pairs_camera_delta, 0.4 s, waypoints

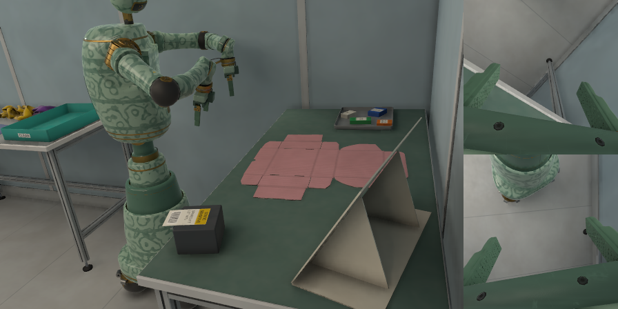R -123 -160 1580, -10 78 61, 23 -58 78, 110. L -2 -301 1816, 12 92 38, -4 -38 93, 100. Base. Camera 595, -12 -92 -38

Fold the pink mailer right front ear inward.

R: position x=+37 y=+12 z=-52 rotation rx=-15.8 ry=-7.8 rz=-18.7 | L: position x=+0 y=+0 z=+0
